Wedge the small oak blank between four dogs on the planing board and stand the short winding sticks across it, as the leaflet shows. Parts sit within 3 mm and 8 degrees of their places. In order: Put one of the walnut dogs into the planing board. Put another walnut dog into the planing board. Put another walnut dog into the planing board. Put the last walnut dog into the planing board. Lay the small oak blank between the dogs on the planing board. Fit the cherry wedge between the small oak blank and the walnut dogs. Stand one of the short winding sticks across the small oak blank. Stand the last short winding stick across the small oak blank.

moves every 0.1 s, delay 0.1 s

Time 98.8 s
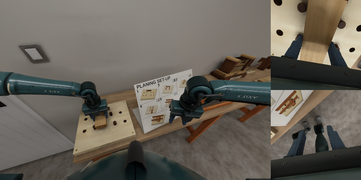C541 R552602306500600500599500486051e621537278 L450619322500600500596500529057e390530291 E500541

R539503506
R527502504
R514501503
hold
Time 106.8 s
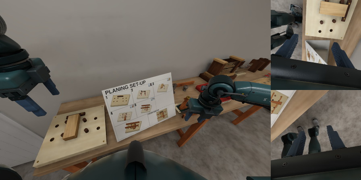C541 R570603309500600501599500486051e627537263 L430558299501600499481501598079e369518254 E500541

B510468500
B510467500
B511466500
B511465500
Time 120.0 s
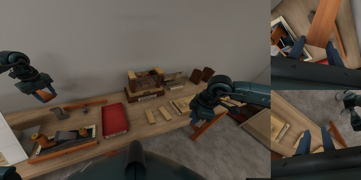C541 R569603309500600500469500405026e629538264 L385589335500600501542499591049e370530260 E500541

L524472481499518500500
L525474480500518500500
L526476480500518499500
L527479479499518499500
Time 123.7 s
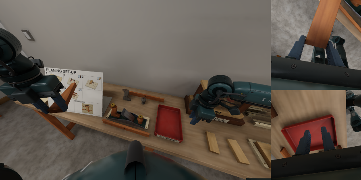C541 R569603309500600500469500405026e629538264 L430568299501600500599499515049e369525255 E500541

B503509499
B505514500
B506519500
B507523500
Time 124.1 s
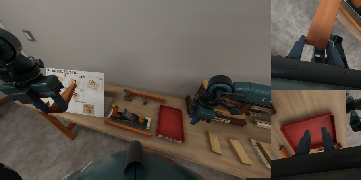C541 R569603309500600500469500405026e628538264 L429568299500600500599500515049e369525255 E500541

B508526500
B509529500
B510532500
B511534500
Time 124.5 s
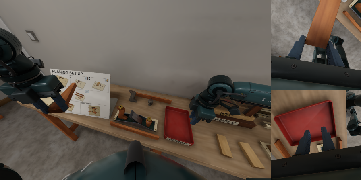C541 R569603309500600500469500405026e629538264 L429568299501600500599499515049e369525255 E500541

B511536500
B511537500
B512537500
B512537500
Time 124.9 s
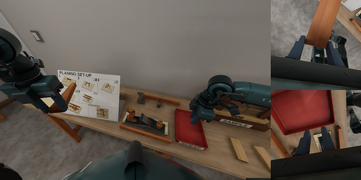C541 R569603309500600500469500405026e629538263 L430568299501600500599499515049e369525255 E500541

B511536500
B511535500
B510533500
B510530500
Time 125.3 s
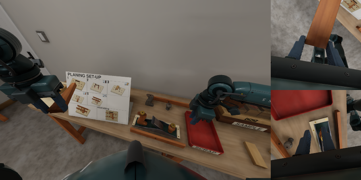C541 R569603309500600500469500405026e629538264 L430568299501600500599499515049e369525255 E500541

B509527500
B508524500
B506520500
B505516500
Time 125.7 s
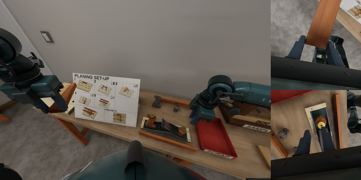C541 R569603309500600500469500405026e629538263 L430568299501600500599499515049e369525255 E500541

B503512500
B502508500
hold
hold
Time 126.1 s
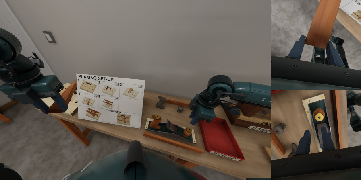C541 R569603309500600500469500405026e629538263 L430568299501600500599499515049e369525255 E500541

L501499500
hold
hold
hold
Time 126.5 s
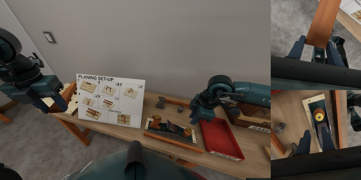C541 R569603309500600500469500405026e629538264 L429568299501600500599499515049e369525255 E500541

hold
R504505513
R507510528
R510512540
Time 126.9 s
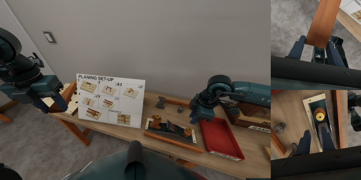C541 R570604312500600500469500405026e628539265 L429568299501600500599499515049e369525255 E500541

R512512548
R514511550
R514510550
R514509550e482502527
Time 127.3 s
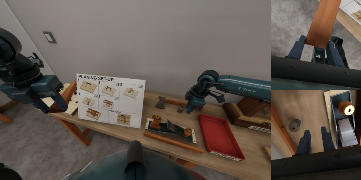C541 R575610331500600499469499405026e623540275 L429568299501600500599499515049e369525255 E500541

R514508550e479501528
R514511550
R514516546
R510521532
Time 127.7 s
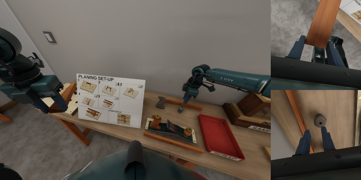C541 R581614353500600499469499405026e614542287 L429568299501600500599499515049e369525255 E500541

R505523517
R502515506
R500505501
hold
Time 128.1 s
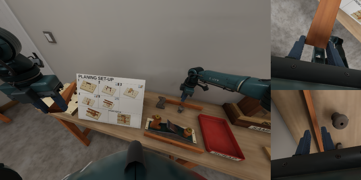C541 R583622362500600499469499405026e607547293 L429568299501600500599499515049e369525255 E500541

hold
R500508500
R500517500
R500521500501499499500
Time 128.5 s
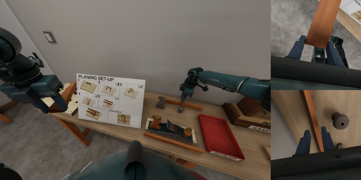C541 R583624362500600500469500405026e607547293 L429568299501600500599499515049e369525255 E500541

R500520501
R500519500
R500516500
R500510500
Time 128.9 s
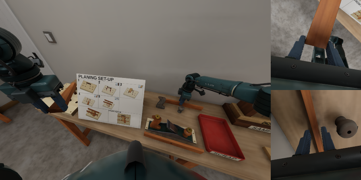C541 R583632362500600501469501405026e605551294 L429568299501600500599499515049e369525255 E500541

R500503500
hold
R500500499500500500475
hold
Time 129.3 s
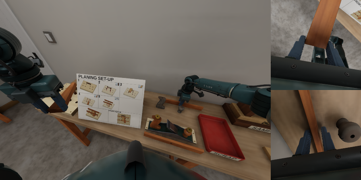C541 R583635362500600501469501405026e604553294 L429568299501600500599499515049e369525255 E500541

hold
hold
hold
hold
R500485500
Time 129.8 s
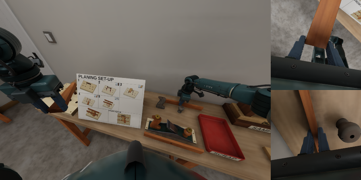C541 R583635362500600501470501405011e605553294 L429568299501600500599499515049e369525255 E500541

R501469500
R501455499
R501449497
R501445497
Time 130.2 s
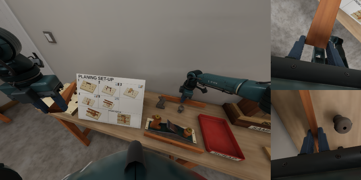C541 R584623362501600501470501405011e608547293 L429568299501600500599499515049e369525255 E500541

R501446494e508475493
R498452483499498501500e513476486
R495459470499496501500
R492475458499494500500
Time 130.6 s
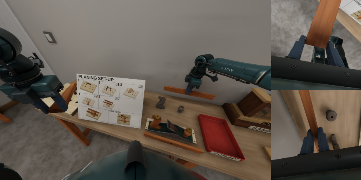C541 R584600358500600501470501404011e613537288 L430568299501600500599499515049e369525255 E500541

R489487451499492500500
R488494447499492500500
R488496446499493500500
R487498446499493501500
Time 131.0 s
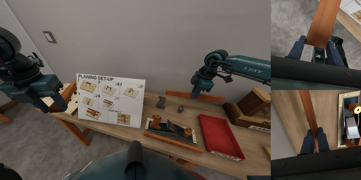C541 R580592338500600500481501402011e622534275 L429568299501600500599499515049e369525255 E500541

R486501446499493501500
R486503446499493500500
R485503449499493500500e509500476
R486503457499492500500
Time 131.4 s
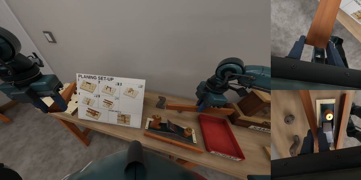C541 R574592314500600500491500400011e629536262 L429568299501600500599499515049e369525255 E500541

R488503467499492500500
R493503482
R498501495
R500500500
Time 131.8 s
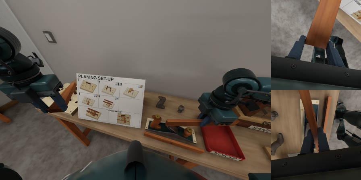C541 R570592300501600500501500400011e631536256 L429568299501600500599499515049e369525255 E500541

R500500500
hold
B500501500
B500503499
B501505498
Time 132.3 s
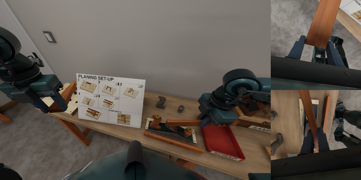C541 R570593299500600499501499400011e631536256 L429568299501600500599499515049e369525255 E500541

B501508498
B502510498
B502512497
B502514496
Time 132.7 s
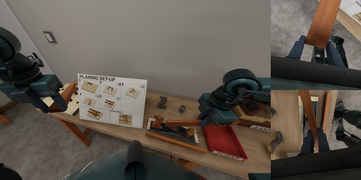C541 R570593299500600499501499400011e632536256 L429568299501600500599499515049e370525255 E500541

B502516496
B503518495
B503520495
B503522494
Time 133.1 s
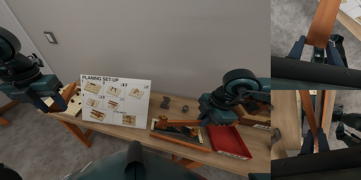C541 R570593299500600499501499400011e632536256 L429568299501600500599499515049e370525255 E500541

B504523494
B504525493
B504527493
B505529492
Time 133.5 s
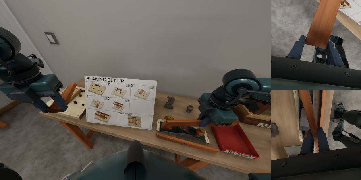C541 R570593299500600499501499400011e632536256 L429568299501600500599499515049e370525254 E500541

B505530492
B505531492
B505533491
B505534490
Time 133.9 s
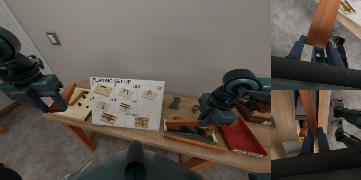C541 R570593299500600499501499400011e633536256 L429568299501600500599499515049e371525254 E500541

B506535490
B506536491
B506537491
B506538490
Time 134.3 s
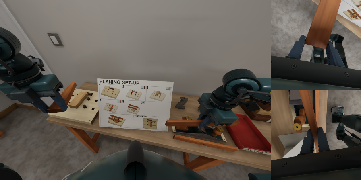C541 R570593299500600499501499400011e633536256 L429568299501600500599499515049e371525254 E500541

B506538489
B506539489
B506539490
B506540490
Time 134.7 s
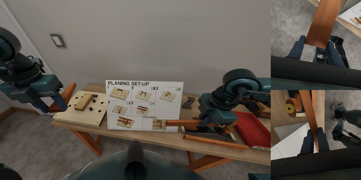C541 R570593299500600499501499400011e633536256 L429568299501600500599499515049e371525254 E500541

B507541489
B507540489
B507540489
B506540489
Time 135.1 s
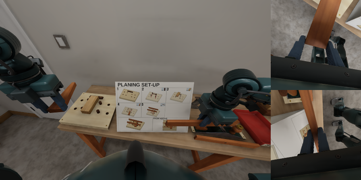C541 R570593299500600499501499400011e633536256 L430568299501600500599499515049e371525254 E500541

B506539490
B506539490
B506538490
B506537490
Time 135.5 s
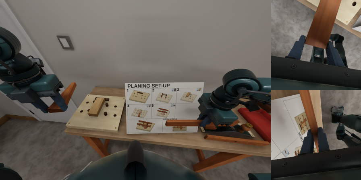C541 R570593299500600499501499400011e633536256 L430568299501600500599499515049e371525254 E500541

B506537490
B506537490
B506535490
B505534491
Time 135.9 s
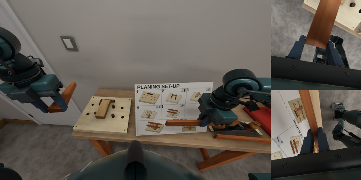C541 R570593299500600499501499400011e633536256 L430568299501600500599499515049e371525254 E500541

B505532492
B505532492
B505530492
B504529492
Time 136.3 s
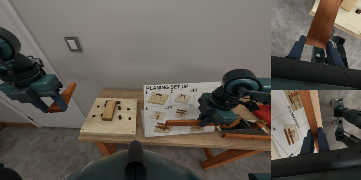C541 R570593299500600499501499400011e633536256 L430568299501600500599499515049e371525254 E500541

B504527492
B504525493
B504523494
B504522494
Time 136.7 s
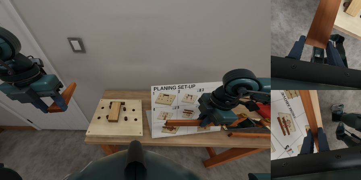C541 R570593299500600499501499400011e632536256 L430568299501600500599499515049e370525255 E500541

B503520494
B503518495
B502516496
B502514497
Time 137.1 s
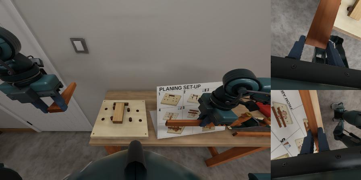C541 R570593299500600499501499400011e632536256 L430568299501600500599499515049e370525255 E500541

B502512497
B502510497
B501507498
B500505499
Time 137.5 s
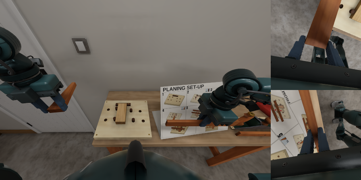C541 R570593299500600499501499400011e632536256 L430568299501600500599499515049e370525255 E500541

hold
hold
hold
hold
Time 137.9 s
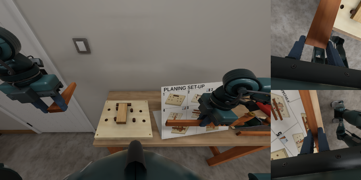C541 R570593299500600499501499400011e631536256 L430568299501600500599499515049e369525255 E500541

hold
Re500495500 L511508500e504491509
L524516501
L534523502
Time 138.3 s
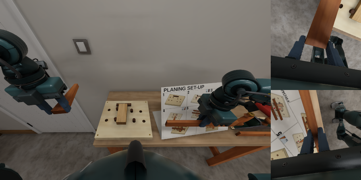C541 R570594300500600499501499400011e631537256 L433572299501600500599499516049e370525257 E500541

L540527503
L543528503
L543529503e531489543
L544529504501500500500
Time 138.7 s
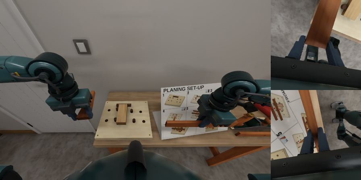C541 R570594299500600499501499400011e631537256 L450584300500600499599500515049e378520273 E500541

L544529505
L543529505
L543529505
L543528505e546509533
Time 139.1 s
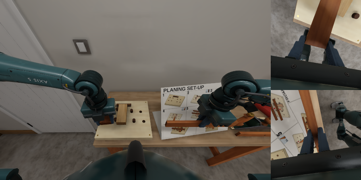C541 R570594299500600499501499400011e631537256 L469597302500600500599500515049e396518292 E500541

L544529505501499500500e548511530
L541531505e545517525
L536533504e541521520
L524532503e529520513
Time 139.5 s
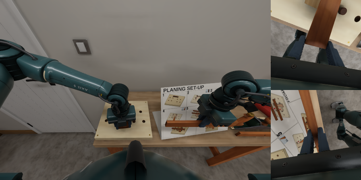C541 R570594299500600499501499400011e631537256 L488610303499600500599501516049e416524305 E500541

L511527502e515517507
L503516501e505510503
Le501503500
hold
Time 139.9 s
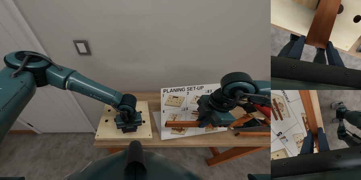C541 R570595299500600499501499400011e631537256 L493621304500600500599500516049e425532309 E500541

hold
hold
L500500500
L501503500
